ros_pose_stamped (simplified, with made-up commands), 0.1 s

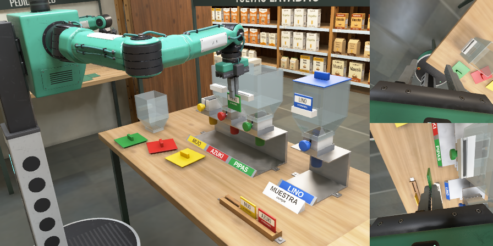R 525 -560 340, 4 0 -100, 100 -2 4, 4. L 424 359 361, 0 1 -100, 46 -89 -1, 60. Base. Camera -245 -1495 710, 48 80 -36, 84 -54 -8
right_pose: {position: {x: 0.5255, y: -0.5595, z: 0.3404}, orientation: {x: 0.713, y: 0.701, z: 0.015, w: 0.012}}
right_gripper: {position: 0.0037}
left_pose: {position: {x: 0.4242, y: 0.3589, z: 0.3611}, orientation: {x: -0.972, y: -0.234, z: -0.002, w: 0.004}}
left_gripper: {position: 0.0597}
base: {forward: 0.0000, left: 0.0000, turn_left: 0.000}

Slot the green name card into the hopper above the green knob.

right_pose: {position: {x: 0.5571, y: -0.5375, z: 0.3781}, orientation: {x: 0.713, y: 0.701, z: 0.016, w: 0.016}}
right_gripper: {position: 0.0000}
left_pose: {position: {x: 0.4243, y: 0.3587, z: 0.3611}, orientation: {x: -0.972, y: -0.234, z: -0.002, w: 0.003}}
base: {forward: 0.0001, left: 0.0000, turn_left: 0.000}
